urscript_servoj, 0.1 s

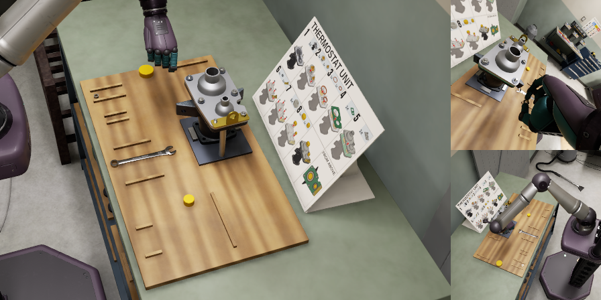R joints -10 54 34 82 126 -86 -28, 522 163 992, 0 0 -100, -5 -100 0, 2, tips 18 35 106, 19 59 107, 7 45 62, -10 43 56, -22 42 51. Torso joints 782. Base. Camera 175 -1045 2104, 26 61 -75, 94 -35 5
servoj([-0.1694, 0.9381, 0.5964, 1.4321, 2.2056, -1.5073, -0.4826])
rq_move(249)
set_thumb([0.018, 0.035, 0.106])
set_index([0.019, 0.059, 0.107])
set_middle([0.007, 0.045, 0.062])
set_ring([-0.010, 0.043, 0.056])
set_little([-0.022, 0.042, 0.051])
set_torso([0.782])
set_base([0.000, 0.000, 0.0000])

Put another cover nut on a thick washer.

servoj([-0.1121, 0.9876, 0.5591, 1.2924, 2.2466, -1.5694, -0.4984])
rq_move(255)
set_thumb([0.018, 0.038, 0.104])
set_index([0.019, 0.054, 0.105])
set_little([-0.021, 0.042, 0.051])
set_base([0.000, 0.000, -0.0001])
